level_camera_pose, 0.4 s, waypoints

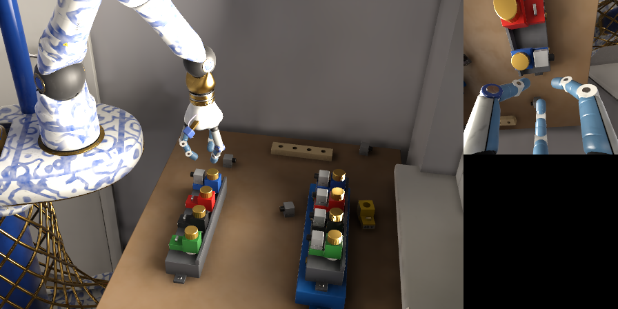R -65 823 1169, 3 100 -1, -65 3 76, 41, tips 0 -28 147, 25 14 147, -24 14 146. Base. Camera 1758, 0 58 82, 100 0 0
R484706542503600499435503576041t500500500i500500500m500500500 B500500500

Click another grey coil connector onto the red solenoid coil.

R494713559501600499408501538041m499500500
